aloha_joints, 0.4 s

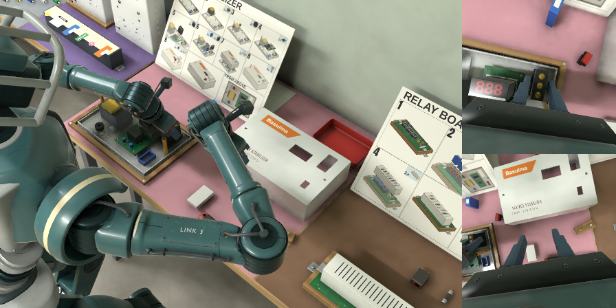R joints 86 60 -79 127 -110 87 66, 446 -221 172, 42 0 -91, 1 -100 0, 51. L joints 62 22 -76 106 -138 93 75, 473 39 44, 41 -1 -91, -1 -100 0, 33. Torso joints 318. Base. Camera -221 -814 1214, 48 44 -76, 67 -74 0
[1.074, 0.389, -1.332, 1.849, -2.414, 1.622, 1.318, 0.30, 1.496, 1.039, -1.380, 2.209, -1.924, 1.521, 1.146, 0.46, 0.318, 0.000, 0.000, 0.000]

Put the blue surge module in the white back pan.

[1.098, 0.390, -1.308, 1.896, -2.381, 1.677, 1.335, 0.30, 1.496, 1.040, -1.380, 2.209, -1.924, 1.521, 1.146, 0.46, 0.318, 0.000, 0.000, 0.000]
